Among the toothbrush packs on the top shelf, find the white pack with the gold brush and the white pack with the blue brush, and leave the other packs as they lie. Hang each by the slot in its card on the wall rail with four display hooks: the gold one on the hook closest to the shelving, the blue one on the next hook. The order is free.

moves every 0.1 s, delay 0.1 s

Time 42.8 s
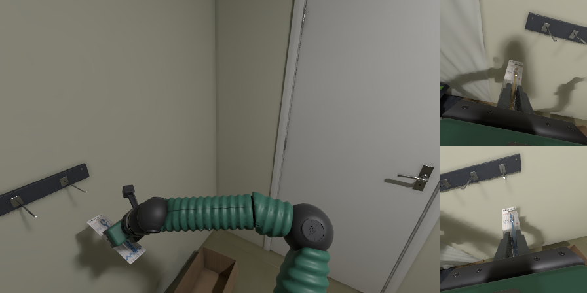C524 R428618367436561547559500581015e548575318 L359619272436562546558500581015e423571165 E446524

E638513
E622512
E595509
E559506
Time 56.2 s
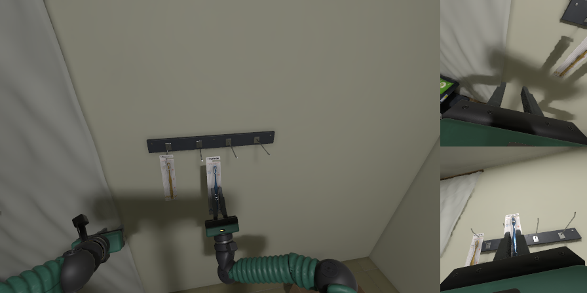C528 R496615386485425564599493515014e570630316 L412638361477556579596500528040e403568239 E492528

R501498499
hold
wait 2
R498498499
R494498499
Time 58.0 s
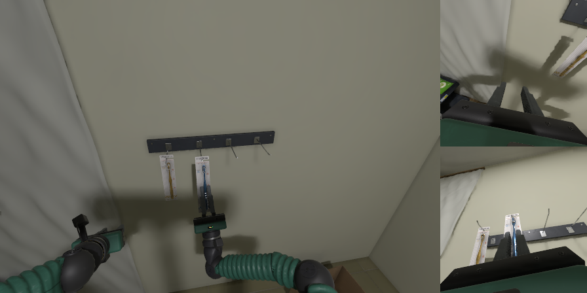C528 R486618392485424564599493515014e559634318 L412638360477556579596500528040e403568239 E492528

R498502509504500501500
R498501511505500501500
R498501512506500502500
R498501512506500503500
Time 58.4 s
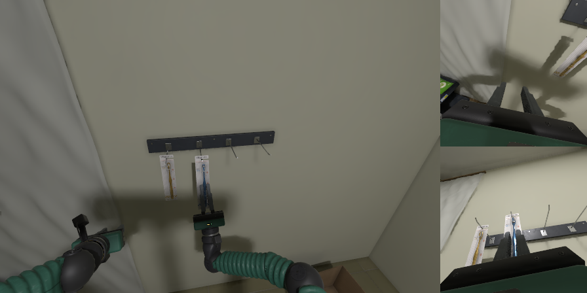C528 R485620397486420559599494514014e553638318 L412638360477556579596500528040e403568239 E492528

R498500511505501503500
R498500509504501502500
R499500505503500501500
R501499503502500501500
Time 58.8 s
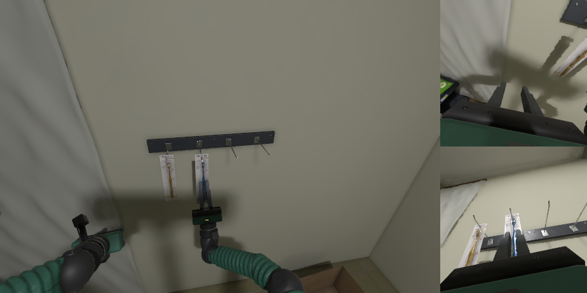C528 R484621402490415551599496513014e540645317 L412638360477556579596500528040e403568239 E492528

hold
hold
hold
hold
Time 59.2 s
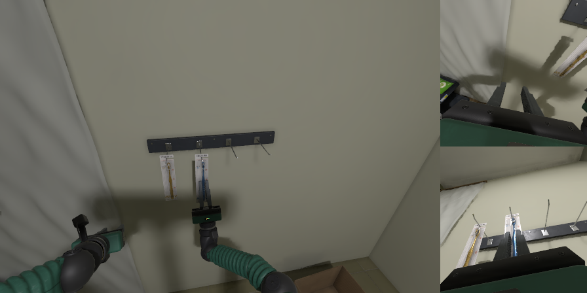C528 R484621403490414550599496513014e539646317 L412638360477556579596500528040e403568239 E492528

hold
hold
R501497499
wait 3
R501499498500500500526
hold
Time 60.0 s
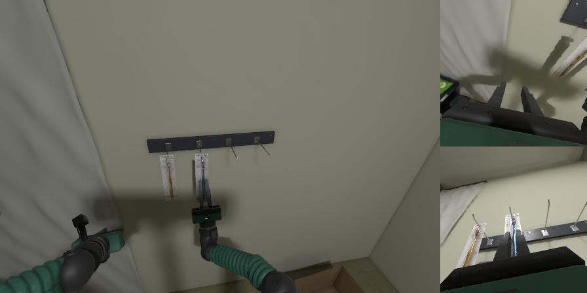C528 R483621403490414550599496513014e539645317 L412638360477556579596500527040e403568239 E492528

R502498499
hold
hold
hold
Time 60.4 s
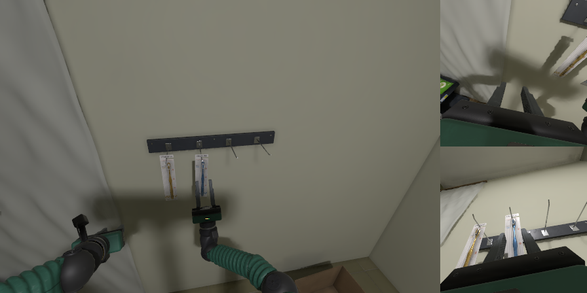C528 R484621403490414550599496513040e539645317 L412638360477556579596500527040e403568239 E492528

R501498496
R502498491
R504498483
R507499473
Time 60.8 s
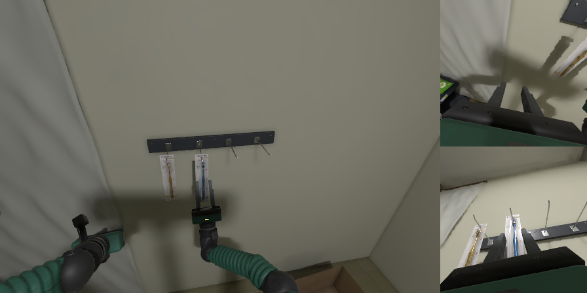C528 R484621401490414551599496513040e543644318 L412638360477556579596500527040e403568239 E492528

R508498464
R508498458
R508498457e525496499
R508498460e524506497
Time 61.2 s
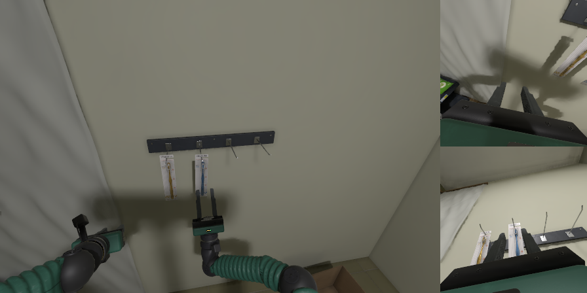C528 R486621388490415552599496513040e552640318 L412638360477556579596500527040e403568239 E492528

R507498468e519512496
R505498478e514510496
R503497487e506507498
Re501505499
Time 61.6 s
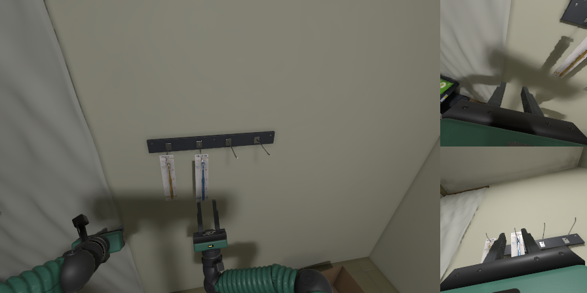C528 R488621375490415551599496513040e561643317 L412638361477556579596500527040e403568239 E492528

hold
hold
R501499499
hold
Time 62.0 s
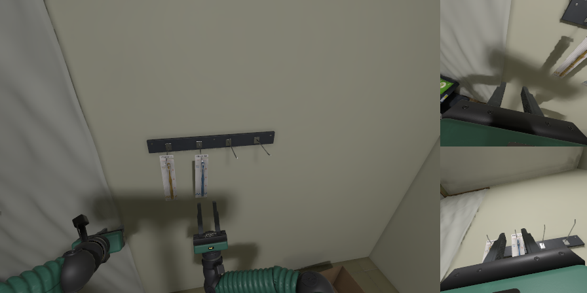C528 R488621373490414551599496513040e561644316 L412639361477556579596500527040e403568239 E492528

hold
hold
hold
hold
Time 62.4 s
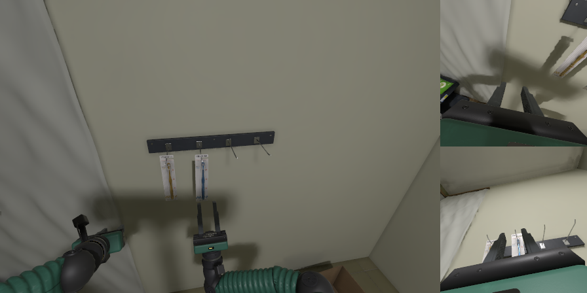C528 R488621373490414550599496513040e561644316 L412639361477556579596500527040e403568239 E492528

hold
hold
hold
hold
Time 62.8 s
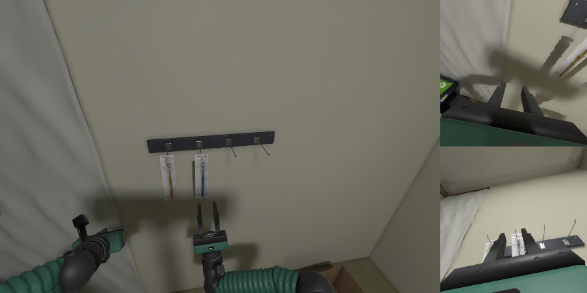C528 R488621373490414550599496513040e561644316 L412639361477556579596500527040e403568239 E492528

hold
hold
hold
hold
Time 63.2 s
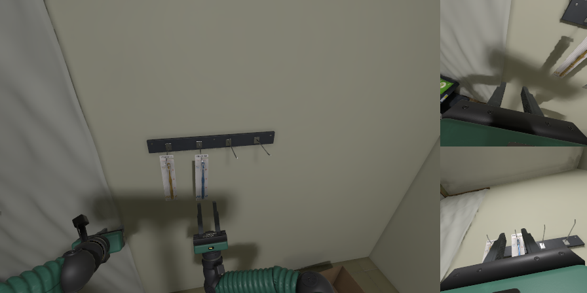C528 R488621373490414550599496513040e561644316 L412639361477556579596500527040e403568239 E492528

hold
hold
hold
hold
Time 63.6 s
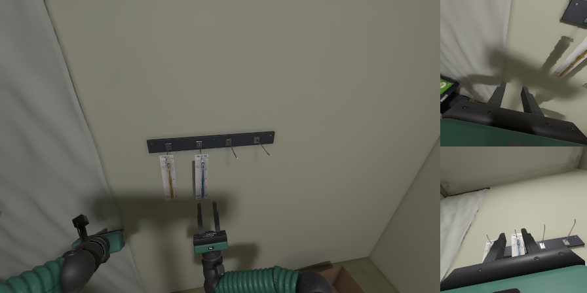C528 R488621373490414550599496513040e561644316 L412639361477556579596500527040e403568239 E492528

hold
hold
hold
hold
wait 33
done
